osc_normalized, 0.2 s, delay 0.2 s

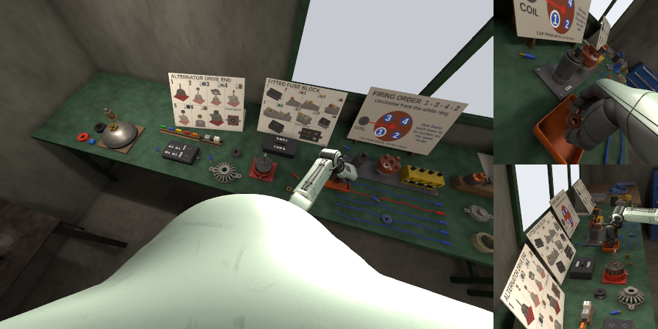R 508 -473 38, 0 -2 -100, -3 -100 2, 33, tips 20 30 148, 31 82 150, 8 83 149, -13 52 67. Camera 96 -2 918, 50 -1 -87, -2 -100 0

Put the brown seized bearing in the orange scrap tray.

[0.000, 0.003, -0.022, 0.000, 0.000, 0.000, 0.67, 0.000, 0.000, 0.000, 0.000, 0.000, 0.000, 0.000, 0.000, 0.000, 0.000, 0.000, 0.000]
